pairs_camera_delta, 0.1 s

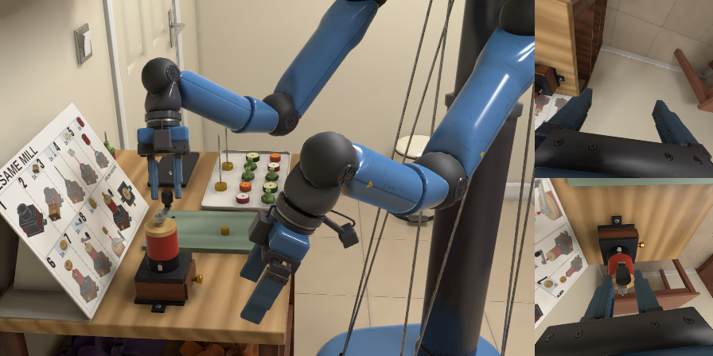R -191 28 1201, 6 100 -8, 100 -5 7, 32. L -21 161 903, -45 83 33, 5 39 -92, 94. Base. Camera 1592, -1 -90 -44

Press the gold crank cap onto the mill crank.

R: position x=+1 y=-13 z=+5 rotation rx=+0.6 ry=+2.9 rz=+1.6 | L: position x=+0 y=+0 z=+0 | base forward=+0 left=+0 turn_left=+0.0
